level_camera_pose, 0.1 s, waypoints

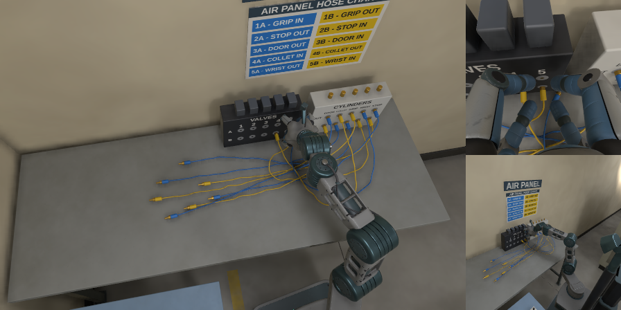R 222 1069 656, -6 71 70, 74 50 -44, 36, tips 0 -28 157, 27 0 157, 0 27 157, -27 0 157. Base. Camera 1226, 0 89 45, 100 -1 0
R556767414494571570574550456036t500500500i500500500m500500500r500500500 B500500500

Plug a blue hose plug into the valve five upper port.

R556767414494571570574550455036t500499501i501500500m500501500r499500500
